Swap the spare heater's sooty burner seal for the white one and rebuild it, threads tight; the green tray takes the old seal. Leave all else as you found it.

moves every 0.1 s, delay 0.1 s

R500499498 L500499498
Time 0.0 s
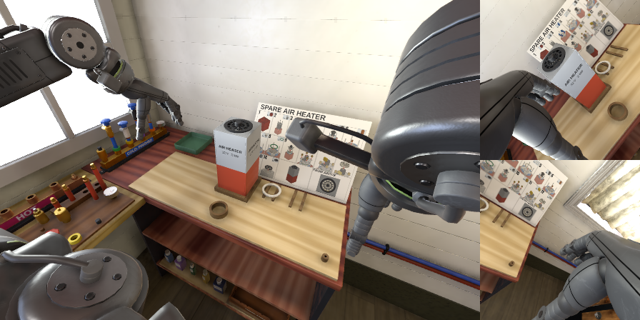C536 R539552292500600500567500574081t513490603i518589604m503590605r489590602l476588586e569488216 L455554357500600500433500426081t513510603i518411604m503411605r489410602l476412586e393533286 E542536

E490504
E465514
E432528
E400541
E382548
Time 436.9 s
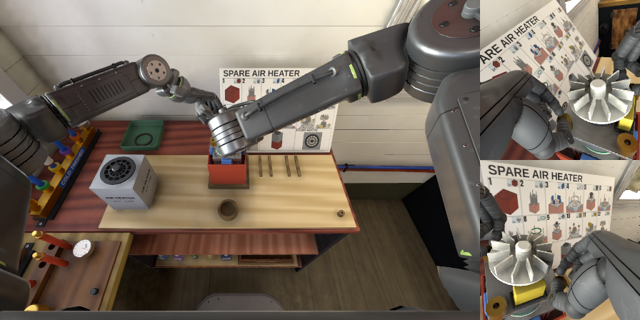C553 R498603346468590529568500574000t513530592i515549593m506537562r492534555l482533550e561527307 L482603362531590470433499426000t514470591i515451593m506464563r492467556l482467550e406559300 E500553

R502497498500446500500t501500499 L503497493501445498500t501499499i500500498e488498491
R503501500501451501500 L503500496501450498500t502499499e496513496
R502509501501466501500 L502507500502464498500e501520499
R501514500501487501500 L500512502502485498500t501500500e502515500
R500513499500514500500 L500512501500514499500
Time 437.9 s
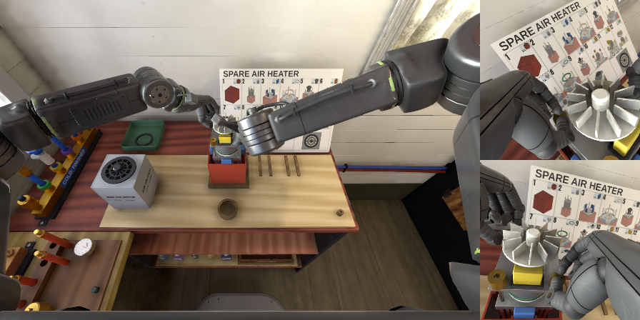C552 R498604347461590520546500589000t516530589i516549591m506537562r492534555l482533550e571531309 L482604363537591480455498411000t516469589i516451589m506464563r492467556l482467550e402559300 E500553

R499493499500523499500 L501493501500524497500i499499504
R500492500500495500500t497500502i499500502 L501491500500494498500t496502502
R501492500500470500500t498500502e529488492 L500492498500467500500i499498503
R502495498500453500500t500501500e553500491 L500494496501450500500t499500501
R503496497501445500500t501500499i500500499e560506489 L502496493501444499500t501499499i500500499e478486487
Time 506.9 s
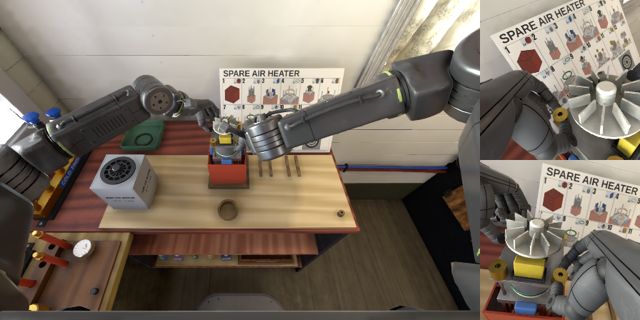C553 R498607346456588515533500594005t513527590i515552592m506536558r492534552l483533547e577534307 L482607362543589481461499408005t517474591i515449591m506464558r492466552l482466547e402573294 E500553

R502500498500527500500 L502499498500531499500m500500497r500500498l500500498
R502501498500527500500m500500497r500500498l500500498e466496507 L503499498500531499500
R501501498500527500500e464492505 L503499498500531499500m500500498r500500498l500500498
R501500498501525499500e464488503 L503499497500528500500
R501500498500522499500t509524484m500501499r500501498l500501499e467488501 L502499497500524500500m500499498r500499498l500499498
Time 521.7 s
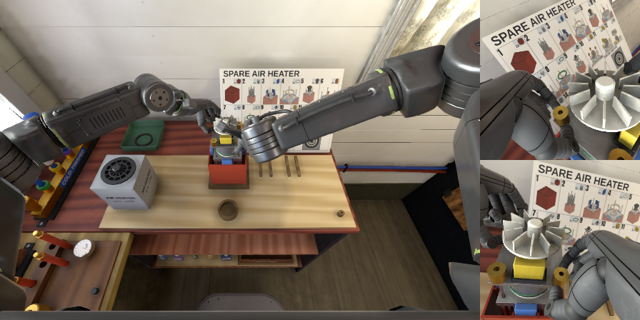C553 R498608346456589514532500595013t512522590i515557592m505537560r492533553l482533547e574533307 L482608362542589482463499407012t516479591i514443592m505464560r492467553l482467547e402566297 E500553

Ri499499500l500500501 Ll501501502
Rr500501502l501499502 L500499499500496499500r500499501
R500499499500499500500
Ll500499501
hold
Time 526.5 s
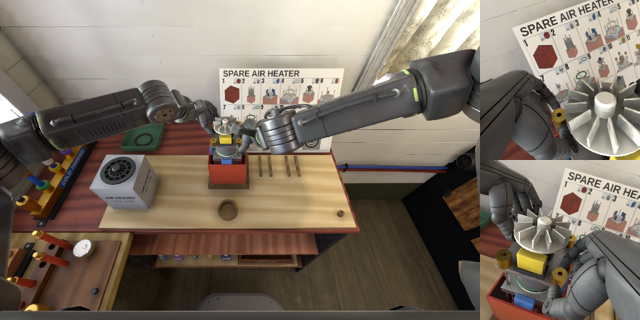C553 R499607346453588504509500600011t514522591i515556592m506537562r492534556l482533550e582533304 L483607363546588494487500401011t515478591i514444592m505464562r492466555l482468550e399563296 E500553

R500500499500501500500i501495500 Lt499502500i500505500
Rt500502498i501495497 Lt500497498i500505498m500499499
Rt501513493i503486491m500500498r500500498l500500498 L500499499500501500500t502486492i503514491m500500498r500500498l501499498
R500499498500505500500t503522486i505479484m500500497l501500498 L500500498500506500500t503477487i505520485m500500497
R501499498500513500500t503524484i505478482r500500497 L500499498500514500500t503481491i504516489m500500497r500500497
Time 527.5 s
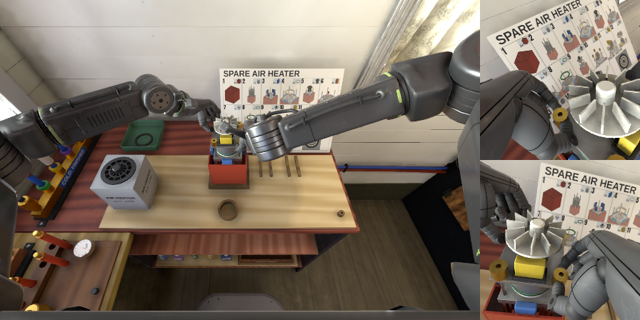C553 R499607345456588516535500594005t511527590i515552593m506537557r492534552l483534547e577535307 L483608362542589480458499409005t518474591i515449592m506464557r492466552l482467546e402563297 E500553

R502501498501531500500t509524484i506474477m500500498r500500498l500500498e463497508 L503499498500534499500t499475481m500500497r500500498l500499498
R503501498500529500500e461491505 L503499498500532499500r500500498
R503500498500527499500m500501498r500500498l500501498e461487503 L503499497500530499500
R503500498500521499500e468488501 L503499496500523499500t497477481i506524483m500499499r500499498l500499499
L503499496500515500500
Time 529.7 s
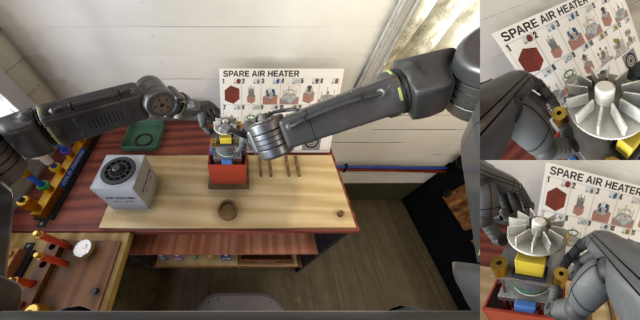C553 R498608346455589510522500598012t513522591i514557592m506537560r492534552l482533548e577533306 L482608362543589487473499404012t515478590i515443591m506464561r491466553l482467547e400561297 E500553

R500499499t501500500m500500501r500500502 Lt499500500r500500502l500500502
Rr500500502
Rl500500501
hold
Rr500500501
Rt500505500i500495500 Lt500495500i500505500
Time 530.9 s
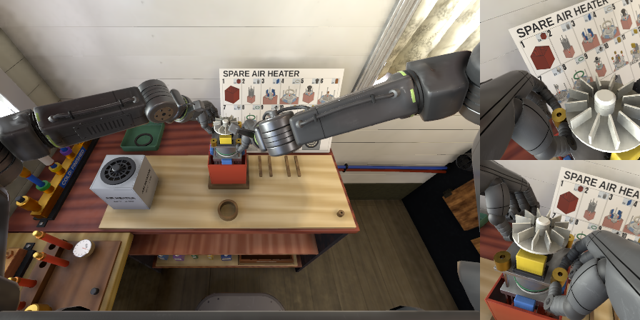C553 R499607346454588506513500599007t514525591i515552592m506537562r492534555l482532550e581534305 L483607362546589492483500401007t515475590i515448591m506464562r492466555l482467550e399561296 E500553

R501499498500512500500t504526483i506477481r500500497 L501499499500513500500m500500497l501499498
R501499498500519500500t504527482i506475480m500500497l501500498 L501499499500522500500t503473481i505525480m500500497r500500498l501499498
R501500498500525500500i506474479r500500498e480502508 L501499500500527500500r500500498
R501500498500528500500m500500497r500500498l500500498 L502499500500531500500i506525480m500500497r500500498l500500498
R502500498500530500500i506474477r500500498l500500498 L503499499500532500500r500500498l500500498
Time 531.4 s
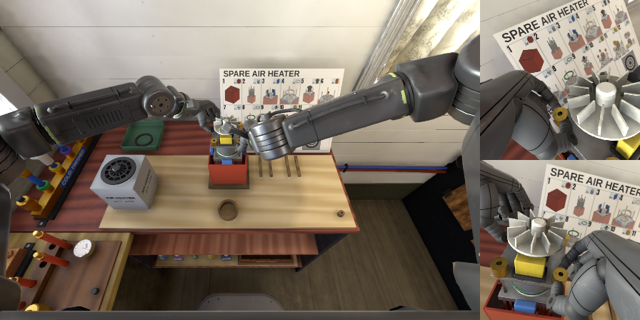C553 R499607346455588513529500596005t512527590i515552593m506537558r492534552l483533547e578535306 L483608362543589483464499407005t518473591i515448591m506464557r492466552l483466547e401561297 E500553

R502500498500530500500e470505509 L503499498500533499500
R502501498500529499500t509525483i506473476m500500498r500500498l500500498e465496507 L504499498500533499500t498474479i506525482m500500498r500500498l500500498
R503501498501528499500e462490505 L504498497500531499500
R503501498501525499500e462487503 L503498496500528500500
R503501498501520500500t512524485m500501498r500501498l500501499e469487501 L502498496500522500500t496476479i506524483m500499499r500499499l500499499
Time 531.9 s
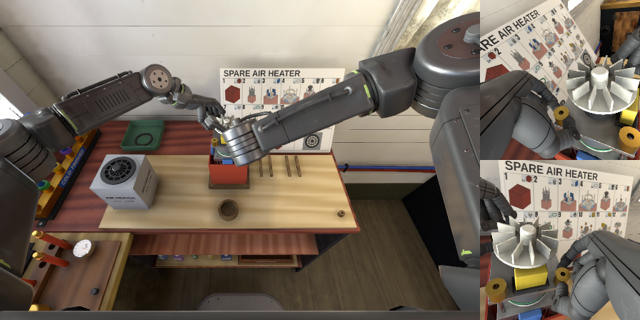C553 R499607345464589529564500577003t508529588i516553593m506537555r492534550l482533545e566534309 L483607362532588466428500431003t522472592i515448590m506463554r492466549l482466544e409565301 E500553

L501499496500514500500
R504500498500507500500 Lt495478480i505524483r500499499
L501499496
Lt495479481i505524484r500499499
Lt495479482i505523485
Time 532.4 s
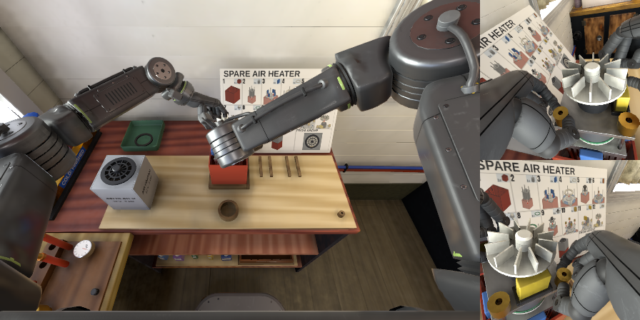C553 R499607345470588536576500565003t507529588i516552593m506538553r492535548l482534544e558530309 L483608361526588461416501446004t521471591i515448591m506463553r492465548l482465543e414566303 E500553

Rt511519490i503477482r500501499l500501499 Lt498482488i504519489
R504500498500500500500t504507498i500491496r500501500l500500499 L499499498t498493496i501507497
R503500499t500499500i500501500r500499500l500500501 L499499499500500502500t500501500i500499500r500501500
R503501499500499500500t500499500i500502500r500499500l500499501 L499499499500499502500
R503501499500496500500t500498500i500503500 L500499499500495501500t500502499i500498500
R502500499500487500500t499498500i500503500 L500499499500486501500t500502499i500498500
R501500500500477500500t499496500i500504500e521495496 L499500499500475501500t499506499i499495500m500500501r500500501l500500501
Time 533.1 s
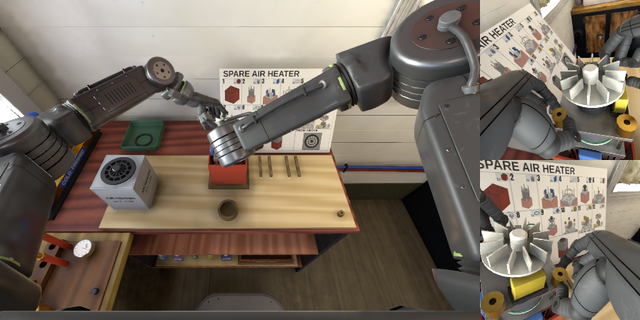C553 R499608346469589535575500566006t507527588i516554594m506538553r492534548l481534544e558531310 L483607362526588461417500444007t521474591i515446591m506463553r492465547l482465543e413566304 E500553

R501500500500466500500e537500494 L499500499500462501500t496505499m500501505r500501503l501502502e469486484
R501499500500459501500t502498501i499502499m500499504r500500502l501500501e551513493 L499500497501454500500t495503500i500498501m500502506l500501504
R502499499500457501500t505499501m500498506r500500504l500500503e557519491 L500498496501452499500t495501500i500501500m500501506r500501505l500501503
R503498500501460501500t506499501i498500498m500498506r500499504l500499503 L502498495501457498500m500500505
R503499500501472501500t505499501m500500505 L503497496500470497500t498500500i500501500r500500503l500500501
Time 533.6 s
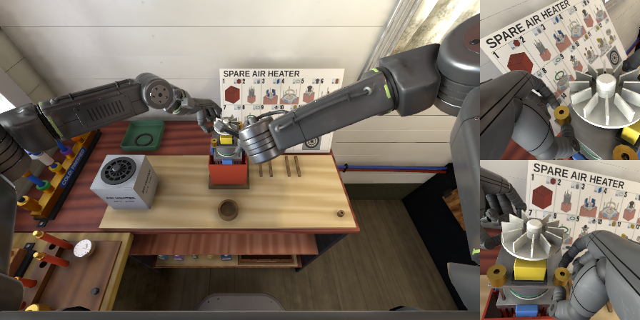C553 R499608346457589516536501593011t510523589i515557593m506536557r492534550l482534546e573532308 L482608363541589481459499409012t516478591i514443591m506464559r492467552l482467547e402560298 E500553

Rt503499501m500501504r500500502l501499503 L502498498500483498500r500499503l500500501
R500499499r500500502 Lr500500502l500500501
R499499499500498500500 Ll501500503
Rt501500500r500500502l500500501
Rl500500501
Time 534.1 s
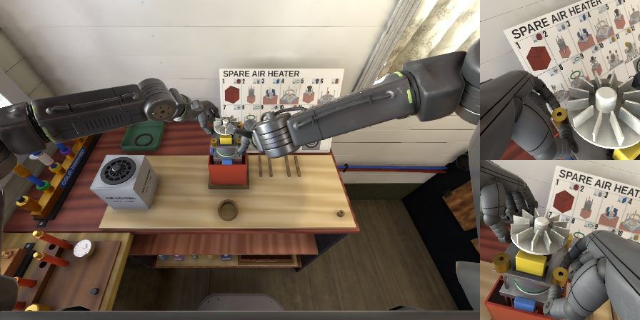C553 R499608345454588508517500598012t514522590i514557591m506537562r492534553l482533549e580534305 L483608362546588489478500402012t515478591i514443591m506464562r492466555l482467549e400557297 E500553

Rr500500502
hold
Rt500503500i500497500 Lt500497500i500503500
Rt500505500i500495500 Lt500495500i501505500
hold
R501499499500501500500i500495500 L501499499501501500500i501505500
Rt500497500i500497500 Lt500502500i500501500
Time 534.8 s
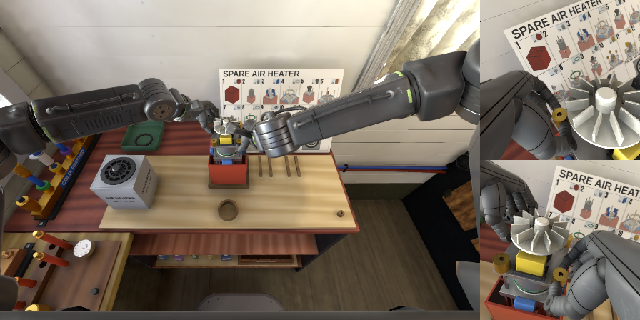C553 R499608346454588508517500598007t514525590i515554592m506537562r492533556l482533550e580534305 L483608362546588489478499402007t515475591i515447592m506464562r492467555l482467550e400557297 E500553

Rt501508496i502490495m500500499r500500499l500500499 Lt501491495i502510494m500500499r500500499l500500499
R501500499500502500500t503519489i504482487m500500497r500500498l500500498 L501499499500502500500t502480488i504519487m500500498r500500498l500500498
R501500498500508500500t504527482i506477480r500500497l501500498 L501499499500509500500t504473482i506523481m500500497r500500497
R501499498500515500500i506477481m500500497l501500498 L501499499500516500500i505523482m500500497l500500498
R501499498500521500500t504527481i506475479m500500497r500500498l501501498 L501499499500523500500t504473481i506525481m500500497r500500498l500500498
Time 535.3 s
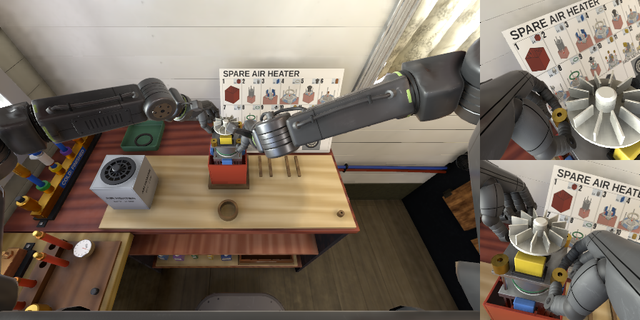C553 R499608346454588509520500598006t514526590i515552592m506537560r492533554l482533548e580534305 L483608362545588488475500403006t515475590i515448591m506464560r492467553l482467548e400557297 E500553

R501500498500525500500r500500498e477503508 L501499499500527500500m500500497r500500498
R501500498500527500500i506474478m500500497r500500498l500500498 L502499499500530500500r500500498l500500498
R502501498500527500500i506474477r500500498l500500498 L503499499500531500500t502474480m500500497r500500498
R502501498500527500500e466496507 L503499498500531499500
R503501498501527500500t509525483m500500498r500500498l500500498e464493506 L504499497500530499500m500500498r499500498l500499498
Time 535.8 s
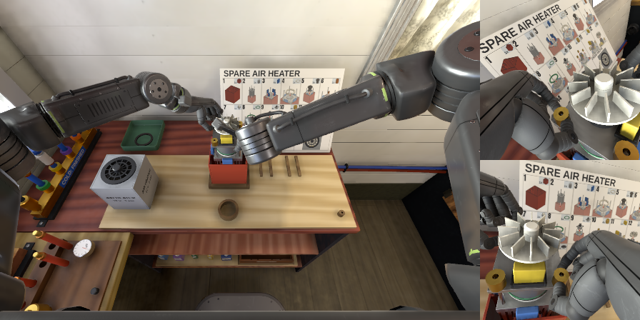C553 R499607346459588523550501586005t510528589i516553593m506537556r492533551l483533546e572535308 L483607362538589473442499418004t519473592i515448591m506464556r492467550l482467546e404561299 E500553

R503501498501525499500e464489504 L504499497500528500500
R502501497500522499500e467487501 L503499496500524500500t497476480i505524483m500499499r500499498
R503501498500515499500t512524485m500501499r499501499l500501499 L503499495500517500500
hold
L502499495500505501500t495477480i505523484m500499499r500499499l500499499
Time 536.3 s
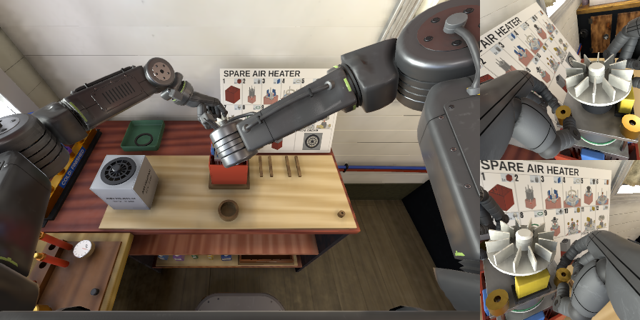C553 R499607345469589535575500567003t507529588i516552593m506537553r492533549l482533544e559531309 L483607362527588462418501443004t522472592i515448591m506463553r492466548l482466544e413565303 E500553

L502500495t495477481
Rt513524485r500501499l500501500 Li505523485
Lt494478481r499499500
Rt507513494i501484490 L501500496t497487492i502513494r500499500
R502501500t499500500i500499500r500499501l500499500 L501500497t501500500i500501500r500501500
R502501500500499501500t499499500i499501500 L501500497500500501500t500501500i500499500r500501500
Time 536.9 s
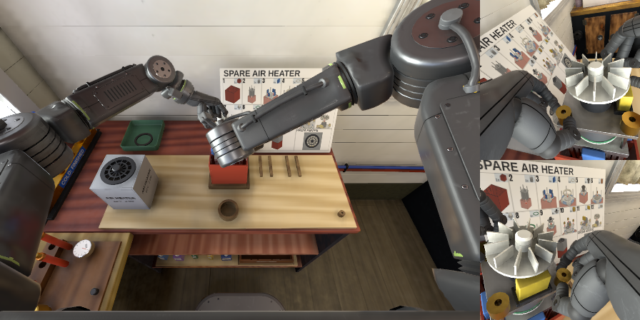C553 R499607345470589536576500564004t508528588i517552593m506538553r492535547l482535543e558530309 L483607362526588461416501445005t522473592i515448591m506462553r492465547l482465543e414565304 E500553

R501500500500497501500t498498500i499503500 L501500498500498501500t500502500i500499500
R502500499500491500500t499498499 L500499498500490501500t500502500i500498500
R502500500500481500500t499497500i500503500e518495497 L500500498500479501500t500503500i499497500
R501500500500469500500t499496500i499504500 L499500499500466501500t497505499i499495500m500501504r500500502l500501501
R501499500500459501500t502497501i499504499m500499503r500500501l501500501e550507493 L499500498500455501500t495504499m500502506r500501505l501502503
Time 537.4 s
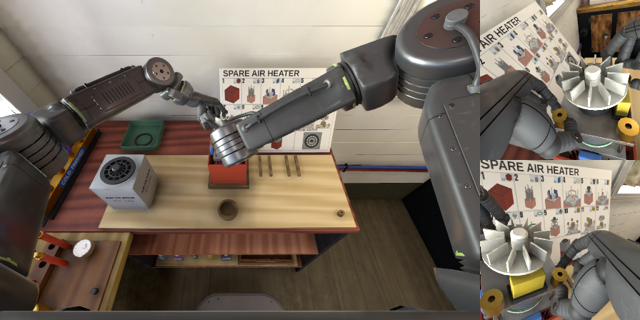C553 R499607346467589533571500571008t508525588i517554593m506538553r492534548l482534543e560530309 L483607362529588463421500438009t522475592i515446591m506462553r492466547l482465543e411564303 E500553

R501499499500454501500t504499501i499502499m500499504r500500502l501499503e559519491 L499499497501449500500t494502499i500499500m500501507r500501504l501502505
R503499499500454501500t505499502i498500499m500499506r500501504 L501498495501450499500m500500505
R503499500501460501500t505500501m500499506r500500504l500499504 L503497495501457497500t497499499m500500504r500499503l500500503
R502499500501473501500r500499503l500500503 L503497497501472497500r500499503
Rt502500500m499500503r500499503l500500503 L501498499501485498500
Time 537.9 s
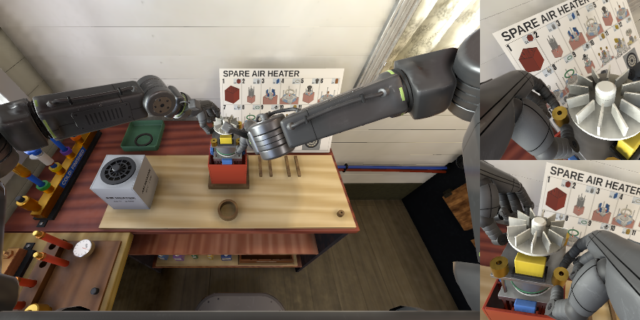C553 R499608346454589509521501598012t512522590i514557592m506537559r492534552l482533546e579533306 L483608362543589487474499403013t516479591i514443591m506463561r492467552l482467548e400556297 E500553

Rr500500502 Lr500500502l500500501
R500499499
Rm500500501l500500501 L500499499
Rt500501500i500498499r500500501 Lt500499500i500501500l500501501
Rt501504501i501494500 Lt500495500i500504500
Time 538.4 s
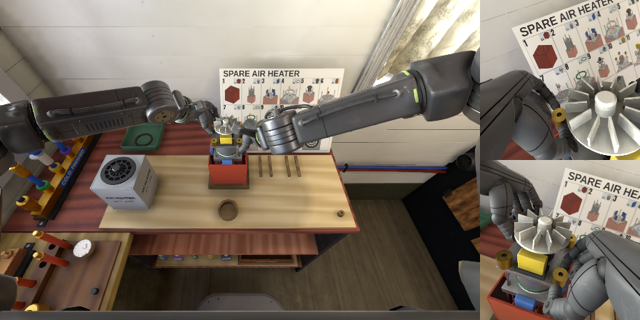C553 R499607346453588504509500600012t514522590i514557592m505536562r492534555l482533549e582534304 L483607362546588494487500401012t515478590i514443591m506464562r492466555l482467549e400555297 E500553

hold
Ri501495500 Li501504500
Rt500501500i500497500 Lt500502500i501504500
Rt500506496i501492495m500500499r500500499l500500499 Lt500500499i500502499
Rt502516490i504483488m500500497r500500498l501500498 Lt501488494i502511494m500500499r500500499l501499498
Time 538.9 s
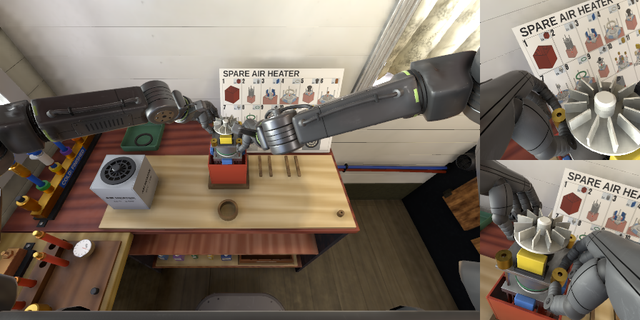C553 R499607346453588504509500600006t514525591i515552592m505536562r492533556l482533550e582534304 L483607363546588494487500401008t515476591i515448592m506464562r492466555l482468550e400555297 E500553

Rt504524483i506477481r500500497 Lt503478487i504519487m500500497r500500497
Rt504524484m500500497l501500498 L500499498t503474484i505521484
Rt504525483i506476481m500500497r500500498l501500498 Lt503475484m500500497l500500498
Rr500500498 Lt503474483i505523483m500500497r500500498l500500498
R500500499500501500500m500500497r500500498l500500498 L500499499500501500500r500500498
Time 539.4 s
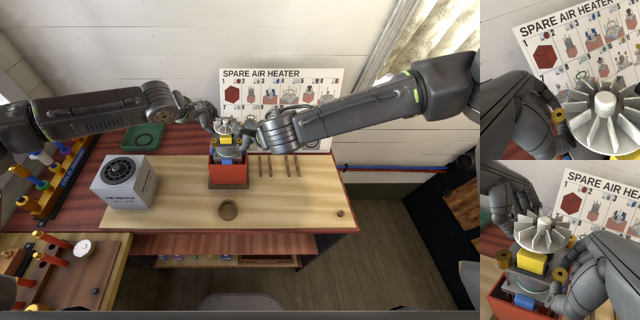C553 R499607346453588504509500600005t514527590i515552592m505536558r492533552l483533547e582534304 L483607362546588494487500401006t515474590i515448591m506464558r492466552l482467548e400555297 E500553

R500500499500502499500 L500500499500502500500m500500497r500500498l500500498
R500500499500508499500i506475480m500500497r500500498l500500498 L501500499500509500500e502494502
R500500499500515500500 L501500499500517500500i505524482m500500497r500500498l500500498
R500500498500523500500r500500498l500501498e482504508 L501500500500525500500
R501500498500528500500m500501499r500501498 L501500500500529500500
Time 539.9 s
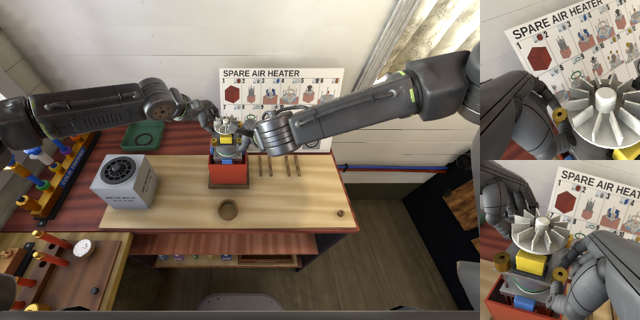C553 R499607346454588508518500598005t513527590i515552592m505536554r492533550l482533545e581534305 L483607363545589489476500403005t516473591i515448591m506464554r492466550l482467545e400554297 E500553

R501500498500530500500 L502500500500532500500t501475481m500499499r500499498l500499499
R501500498500531500500e470505510 L502500499500534500500
R502500499500531500500t508523485i506474478m500501499r499501499l500501499e467502509 L503499499500535500500
R502501498500531500500e462494507 L503499498500534499500
R503501498500529500500e462491505 L503498497500532499500
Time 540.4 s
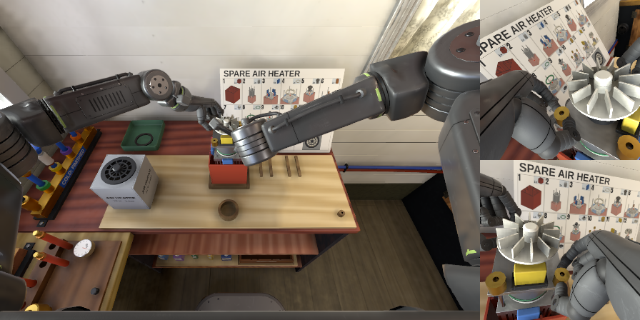C553 R499607346461588525555500583004t508528589i516553593m505538553r492534548l482534543e572535309 L483608362535589470436499423004t521473592i515449590m506463553r492465548l482466544e405559300 E500553

R503501498500526500500e462486502 L502498497500528499500t496476480i505523485r499499499l500499499
R503501498500519500500r500501499 L502498497500521500500
L502499496
hold
Rt513523487r500501500 Lt495478481i505523484r500499500
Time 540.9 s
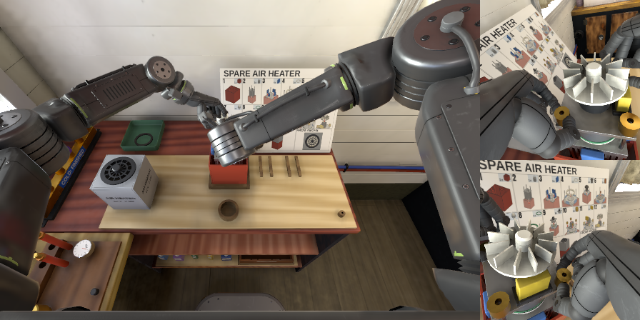C553 R499607346469588535576501565004t507529588i516552593m505538553r491535547l482535543e559531309 L483607362526588461416501445004t522472592i515448591m506463553r491464547l482465543e414563304 E500553

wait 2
Rt509515493i503482487 L500500498t498486491i503515492
R503500498t501503499i500497498 L500500498500500501500t499497499i500503499
R503501498500499500500t500499500i500501500 L500500498500498501500t500501500i500499500
R504501498500496500500t499498500i500502500e502498499 L500499498500495501500i500498500
R503500499501487500500t499498500i500502500e511495498 L500499498500485501500t500502499i500498500
R502499500501477500500t499497500i500503500 L500499498500474501500t500503499i500498500
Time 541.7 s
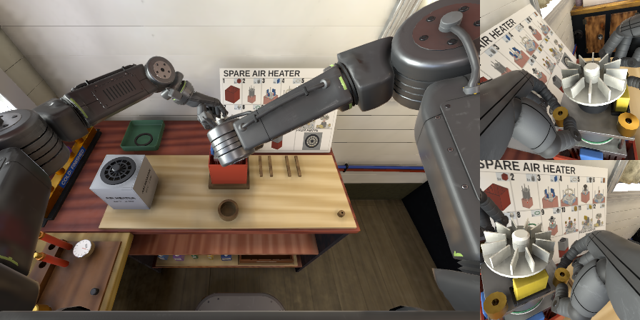C553 R499607346469589535575501566006t508527589i516553593m505538553r491536547l482535543e559531309 L483607362526588461417500444006t522473592i515447591m506463553r491464547l482465543e413563304 E500553

R501499500500466500500t501495500i499505499m500499503r500499502l500500501e540503495 L499500498500461501500t497507499i499495500m500501503r500500501l500501502
R501499500500458500500t504496501i499504499m500499506l500499503e555517493 L499499498500453500500t495505499i499496500m500500505r500503503
R502500500500456500500t506498502i499502499m500498506r500498505l500498505 L500499496500451499500t495502500i500499501m500500505r500502506l501502505
R503499500501458501500i499500499m500499506r500499503l500499503 L502498495501455498500t496500500m500500505r500501504l500501502
R503499499501469501500t503500501m500500504 L503497496501468498500t497499500m500500505r500500502l501502503
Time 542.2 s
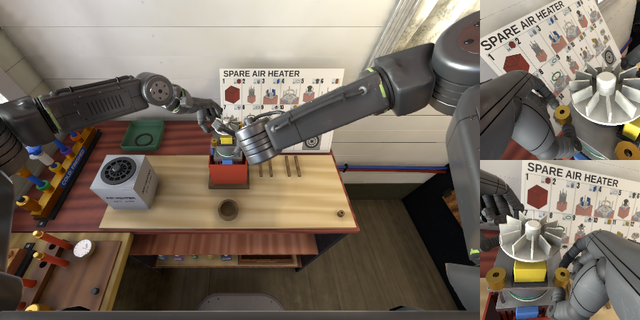C553 R499608346458589518540500592013t510522589i515558592m505537558r492535549l482534545e573533307 L482608363540589478455498411014t517479591i514442591m506463557r491466550l482466545e403555299 E500553

Rt502500500r500500502l501500501 L502497498501482498500r500500502l501501502
hold
Rt501500500m500500501 L499499499500497499500
Rr500500502l500500501 Lr500500502l500500501
Rl500500501 Ll500500501
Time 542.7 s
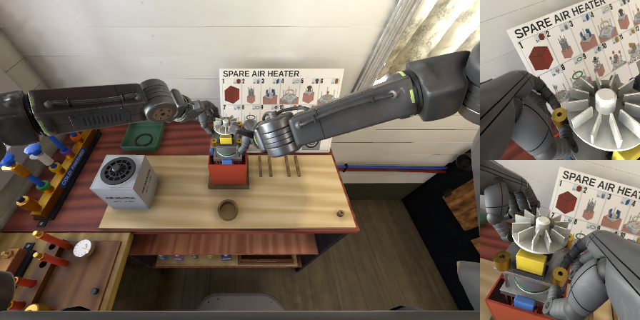C553 R499608346454588507514500599012t514522590i514557592m505537562r492534553l482533548e581534305 L483608363546589491481500402012t515478591i515443592m506463562r492466554l482468549e401551298 E500553

Rr500500502l500500501
R501498499l500500501 L501498499
R500495499l500500501 L501495499
R500491499500502500500 L501492499500502500500
R500488499500506500500 L501488499500506500500
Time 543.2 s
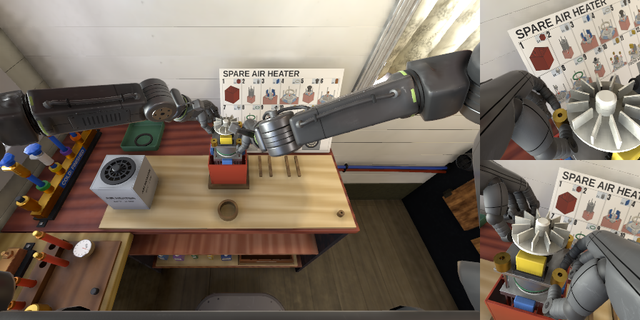C553 R499607346454588507514500599012t514522590i514557592m505536562r492534555l482533549e581534305 L483607362546588491482500402012t515478591i515443592m506463562r492466555l482468550e401551297 E500553

R501487498500511500500 L501487499500510500500
R500489498500516500500 L501488499500513500500
R500492498500515500500 L501492499500513500500
R500496499500511500500
R500498499
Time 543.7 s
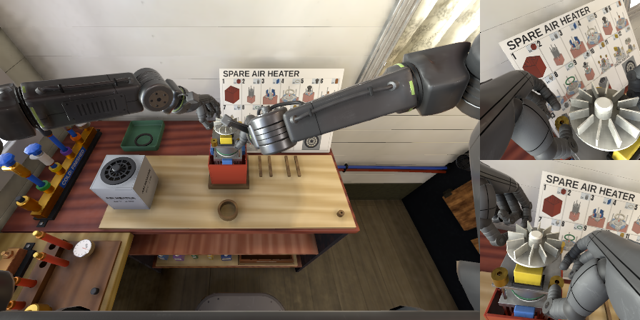C553 R499603346455588514530500595012t514522590i514557592m505536562r492534555l482533549e579532305 L483603362544588485468500405012t515478591i515443592m506463562r492466555l482468550e401549298 E500553

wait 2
L500499499
L500499499
R501499498 L499499500
R508498496500502500500 L493498502500502500500
R515496494500503500500e509496495 L487497504e497500498
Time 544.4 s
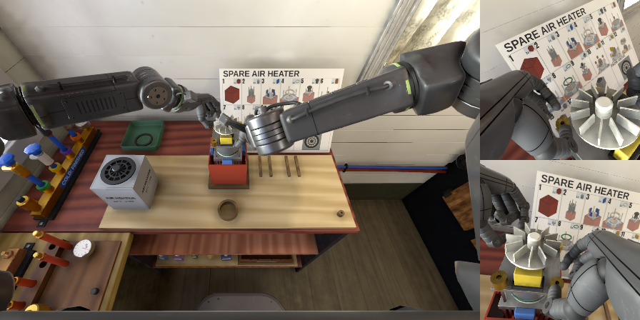C553 R499603346456588515533500594012t514522590i514557592m505536562r492534555l482533549e578532306 L483603362544588484466500406012t515478591i515443592m506463562r492466555l482468550e401550298 E500553

R519497503500494500500e520494490 L483497497500494501500
R517497515500482500500 L485497485500483501500
R513499526499472500500 L489498473500475501500
R510498531500467500500 L493498468500470500500
R505499533500465500500e506499497 L497499467501469499500
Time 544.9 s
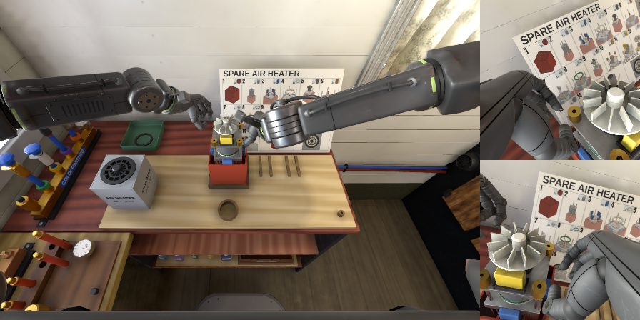C553 R504602349454589509520501598012t514522590i514557592m505536562r492534555l482533549e585530302 L477602360545589489478499402012t515478591i515443592m506463562r492466555l482468550e397546294 E500553

R499499533500464500500e491495503 L500499469501468499500
R494498531501467501500e483497507 L504498472501470499500
R491496529502471502500e488515510 L507498474501472499500
R490496524503473502500e499540511 L509499477501474500500
R491498516502470502500e504558511 L511500480501472500500e522501520
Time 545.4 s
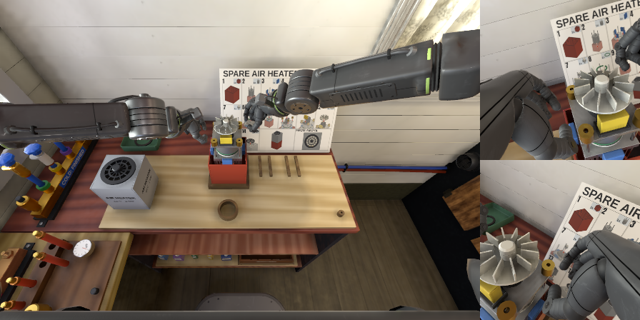C553 R504602360456589486473502596012t514522590i514557592m505536562r492534555l482533549e583529303 L477602349546589509520500402012t515478591i515443592m506463562r492466555l482468550e394548291 E500553

R492500507501467501500 L512500485500470500500e532491526
R493500500500464502500 L513501492500469500500e543479530
R492500495500464502500 L512502498499469500500e556457530
R492501492500464502500 L510502503500468501500e567443527
R493500491500467502500 L508500505500470501500e566442519
